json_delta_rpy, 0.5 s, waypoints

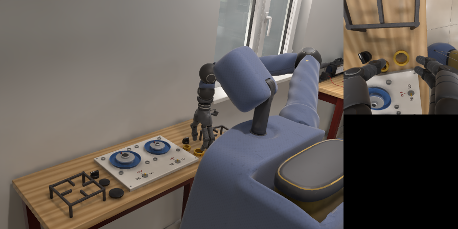R 618 -415 49, 1 0 -100, -97 24 -1, 76, tips 0 -50 177, 15 48 178, -15 48 178. Base. Camera -396 716 871, 67 -62 -41, -66 -75 6

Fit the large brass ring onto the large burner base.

{"arm": {"position": {"x": 0.2, "y": -0.2, "z": -2.2}, "rotation": {"roll": -0.2, "pitch": -0.1, "yaw": 0.1}, "index": {"index_x": 0.0, "index_y": 0.7, "index_z": 0.0}, "middle": {"middle_x": 0.0, "middle_y": 0.8, "middle_z": 0.0}}}
